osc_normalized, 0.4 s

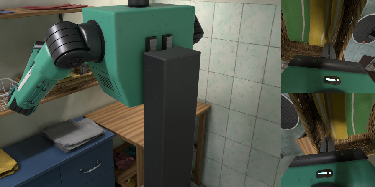R 724 -83 385, 12 2 -99, 98 17 12, 5. L 680 151 384, 11 1 -99, -98 -18 -11, 4. Base. Camera -698 550 894, 74 -55 -38, -59 -80 0

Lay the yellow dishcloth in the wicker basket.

[-0.023, -0.007, -0.029, -0.006, 0.048, -0.001, 0.95, -0.015, -0.002, -0.024, 0.000, 0.044, 0.000, 0.97, 0.000, 0.000, 0.000]
